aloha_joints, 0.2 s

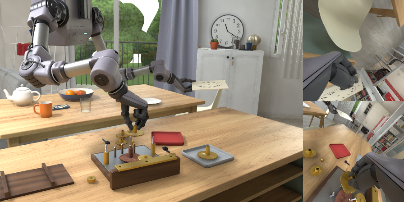R joints 19 46 83 75 -79 -48, 517 -476 978, 1 5 -100, 71 71 4, 7, tips 15 37 124, 21 59 125, 5 59 125, -12 42 56, -27 39 52. L joints 11 10 96 155 50 38, 626 349 998, 86 46 22, -19 -11 97, 0, tips 15 -40 124, 21 -52 125, 5 -53 125, -11 -53 121, -29 -53 109. Torso joints 537. Base. Camera 811 -1418 1301, -23 94 -23, 97 25 2
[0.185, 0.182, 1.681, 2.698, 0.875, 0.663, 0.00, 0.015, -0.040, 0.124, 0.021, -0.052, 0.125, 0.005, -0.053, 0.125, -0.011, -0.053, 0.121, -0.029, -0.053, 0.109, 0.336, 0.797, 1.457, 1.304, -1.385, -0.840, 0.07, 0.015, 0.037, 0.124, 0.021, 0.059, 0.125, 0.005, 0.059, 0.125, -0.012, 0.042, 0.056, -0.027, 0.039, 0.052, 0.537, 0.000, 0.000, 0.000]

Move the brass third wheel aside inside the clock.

[0.184, 0.183, 1.681, 2.699, 0.872, 0.669, 0.00, 0.027, -0.090, 0.086, 0.018, -0.022, 0.106, 0.005, -0.040, 0.118, -0.011, -0.044, 0.117, -0.029, -0.053, 0.108, 0.347, 0.849, 1.502, 1.342, -1.404, -0.782, 0.00, 0.016, 0.050, 0.120, 0.021, 0.053, 0.123, 0.005, 0.052, 0.122, -0.012, 0.042, 0.056, -0.027, 0.040, 0.051, 0.537, 0.000, 0.000, 0.000]
